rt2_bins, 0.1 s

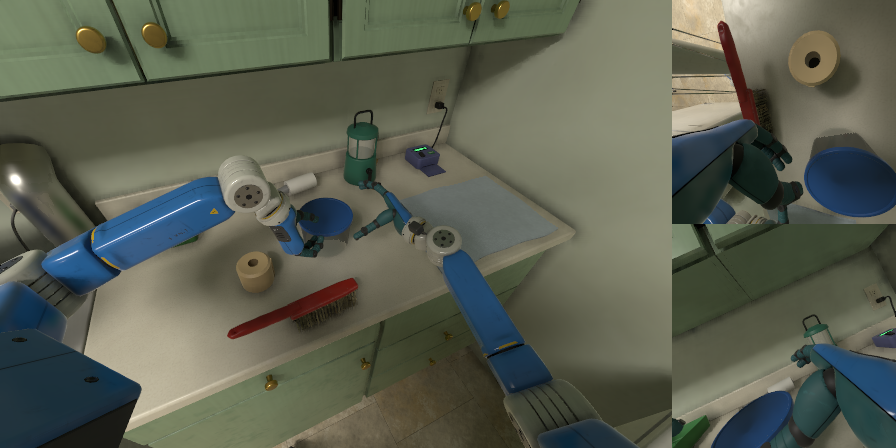R 669 61 133, 1 97 -26, 96 6 27, 96, tips 15 -31 113, 21 124 112, 4 125 113. L 565 142 147, 79 -39 -47, 57 17 80, 28, tips 15 -25 124, 21 -68 125, 4 -68 125. Base. Camera 135 16 589, 71 13 -69, 18 -98 0

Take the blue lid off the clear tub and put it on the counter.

0 130 131 124 128 129 129 0 128 128 128 128 128 128 128 128 128 128 135 120 147 127 126 180 128 128 128 128 128 128 128 128 128 128 128 128
